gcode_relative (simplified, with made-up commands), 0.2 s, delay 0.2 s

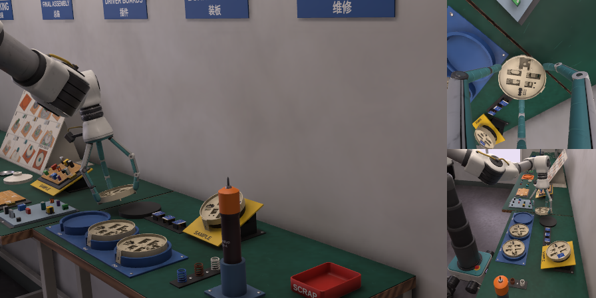R 527 209 838, 12 -17 -98, 96 26 7, 104, tips 0 -57 199, 52 30 199, -51 30 199. Camera -186 -1420 1344, 54 81 -23, 83 -56 -6

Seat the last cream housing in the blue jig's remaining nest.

G91 G1 X-9.7 Y-5.7 Z2.5 A-0.5 B2.8 C13.9 S89.5
